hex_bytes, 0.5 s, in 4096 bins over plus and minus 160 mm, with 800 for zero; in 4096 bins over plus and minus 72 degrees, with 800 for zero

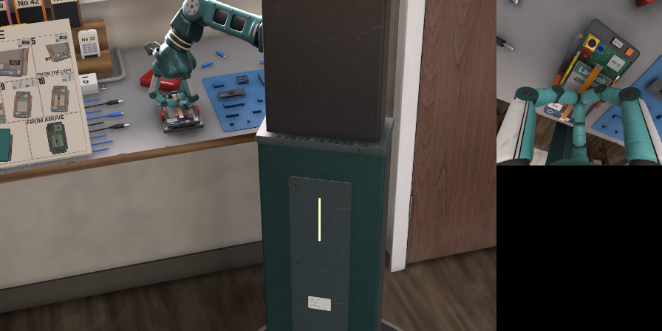R -206 945 1691, 0 100 0, 97 0 24, 9, tips 0 -12 136, 11 6 136, -11 7 136. Base. Camera 979, -3 55 83, 100 5 0

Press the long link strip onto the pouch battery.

7F680083F8008007F9FFF800800800800800800800800800800800800
